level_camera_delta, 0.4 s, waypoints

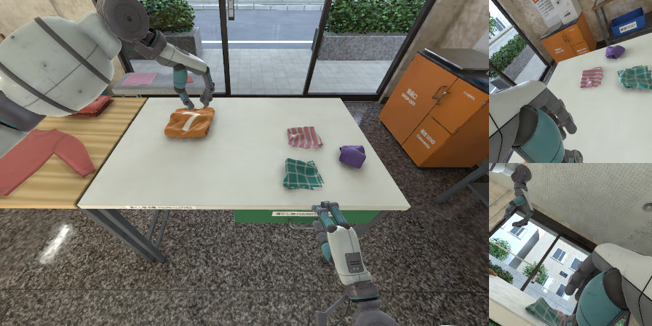R 214 509 245, -11 47 87, -5 -88 47, 34, tips 22 30 154, 30 85 154, 6 85 154. L -147 311 539, 0 100 0, -83 0 -56, 27, tips 21 -34 153, 30 -82 154, 5 -82 154. Base. Head 0 48. Camera 1373, 0 74 67, 100 0 0

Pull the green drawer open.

R510581484484511499499t500500500i500500500m500500500 L500500500500500500501t500500500i500500500m500500500
